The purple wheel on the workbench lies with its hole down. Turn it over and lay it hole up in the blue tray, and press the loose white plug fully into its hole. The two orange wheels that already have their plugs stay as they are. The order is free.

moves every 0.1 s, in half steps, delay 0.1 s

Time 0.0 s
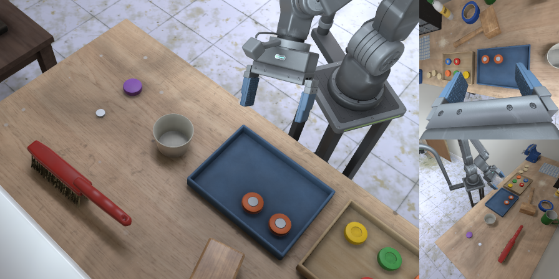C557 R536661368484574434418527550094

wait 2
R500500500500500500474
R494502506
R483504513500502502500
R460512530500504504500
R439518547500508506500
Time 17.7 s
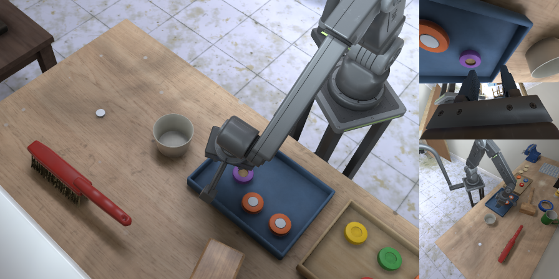C557 R518703373502596529405493531041

R422476534467510516500
R416478535467510518500
R412482539467510518500
R408486541467510518500
R405490543467510516500
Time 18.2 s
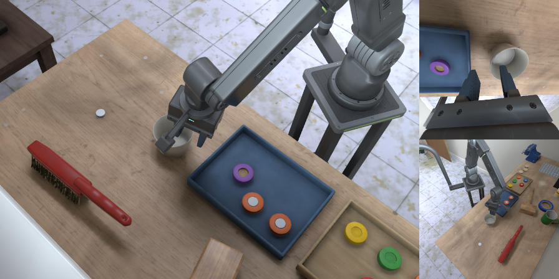C557 R496698383488599500410489543041

R403494545467510516500
R403498543467512518500
R405502543467512518500
R408506541467510518500
R412510539469510518500
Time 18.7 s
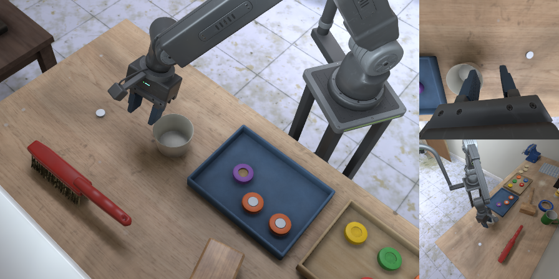C557 R471697394472592472417491554041

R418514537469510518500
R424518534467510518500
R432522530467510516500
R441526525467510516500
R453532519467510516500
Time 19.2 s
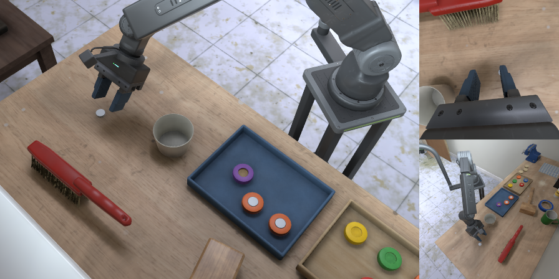C557 R453702402457577453423495563041

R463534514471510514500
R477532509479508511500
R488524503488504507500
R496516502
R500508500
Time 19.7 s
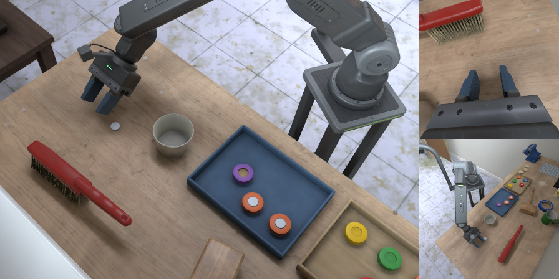C557 R446709405447562443427500568041

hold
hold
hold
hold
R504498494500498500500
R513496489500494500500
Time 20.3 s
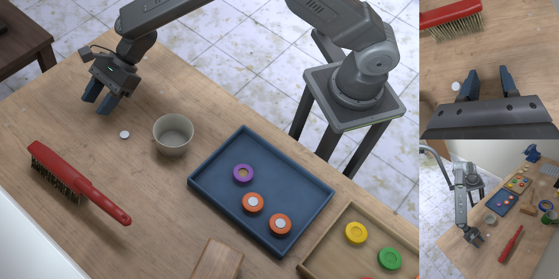C557 R446710405447562443427500568041

R526490473500486500500
R538484462500480500500
R547482455500474500500
R549486457500472500500
R540498462500474500500
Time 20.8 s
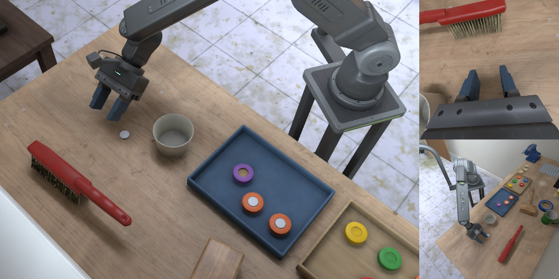C557 R454707398455562436418500558041

R530510470500480500500
R519518483
R508518492
R502512498
R500508498
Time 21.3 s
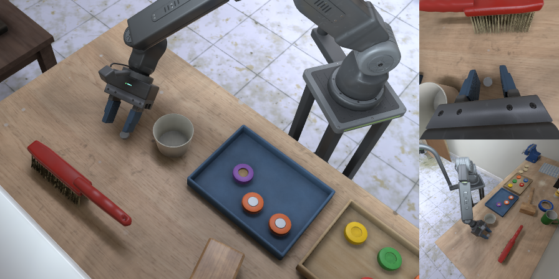C557 R461709391464562431411500546041

hold
hold
hold
R504504496
R509508490
R509516490
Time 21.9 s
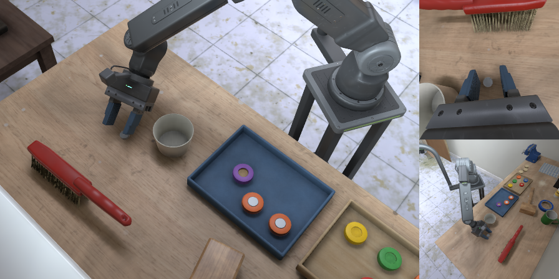C557 R461711390464562431411500546041

R506522494
R502520498
R500510500
hold
hold
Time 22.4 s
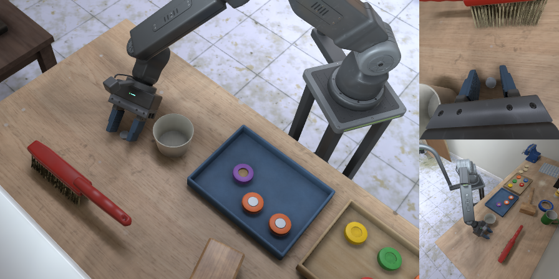C557 R462715389464562431411500546041

R500500500500500500471
hold
hold
hold
hold
hold
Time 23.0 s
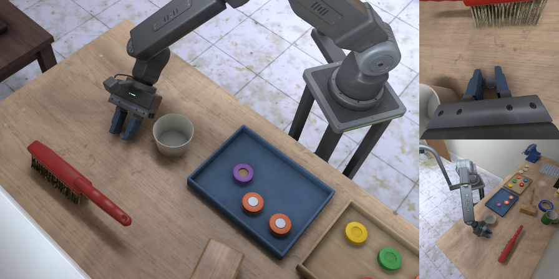C557 R462715389464562431411500546021

hold
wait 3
R500492500
R504480500
R514456495500498500500
R527436489500494500500
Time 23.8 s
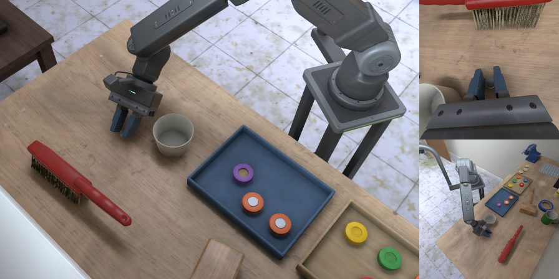C557 R463712389464562431411500546020

R547428483500492500500
R565434476500492500500
R582446469500492500500
R590458465500492498500
R594470463500492498500
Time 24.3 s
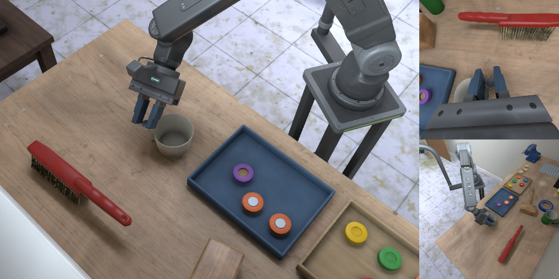C557 R478695383468562429408499540020

R596480463500492500500
R600492464498492500500
R600500464498492500500
R598508464500492500500
R596516463500492498500
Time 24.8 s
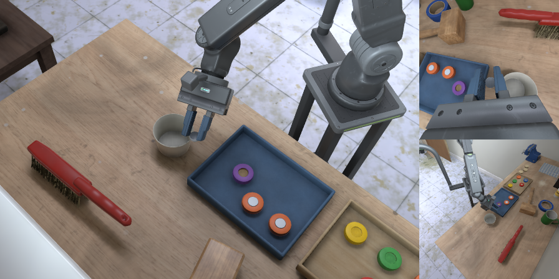C557 R504692373473562426406500534020

R594530463500492498500
R588542467500490500500
R572552474500492500500
R551556481500494500500
R529546490
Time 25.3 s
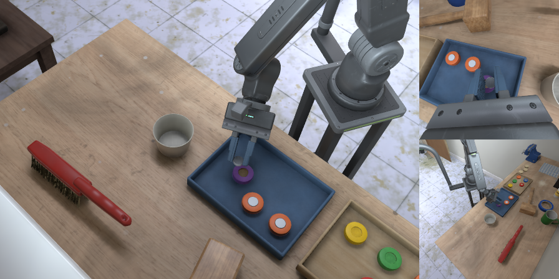C557 R526702365478562425404500528020

R512530497
R502516500
R500508500
hold
hold
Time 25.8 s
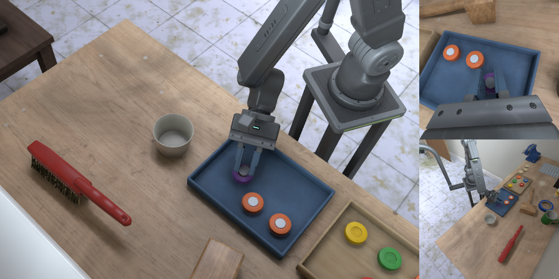C557 R528708364479562425404500527020

R498504500
R498506500
R498506500
R500506500
hold
hold
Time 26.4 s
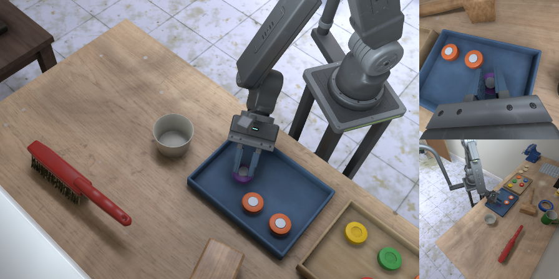C557 R528709364479562425404500527020

R500504500
hold
hold
R500500500
R502498500
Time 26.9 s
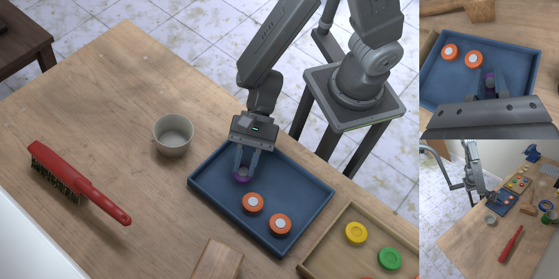C557 R528709364479562425404500527020

R502500500
R502502500
R500504500
hold
hold
R500500500
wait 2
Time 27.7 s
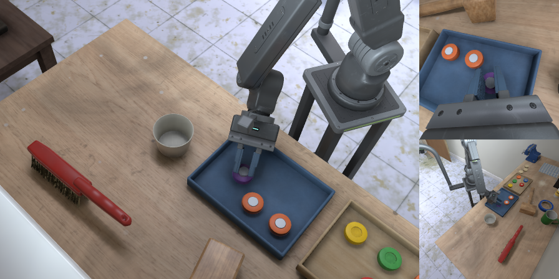C557 R528709364479562425404500527020

hold
R500500500500500500510
R500500500500500500509
hold
hold
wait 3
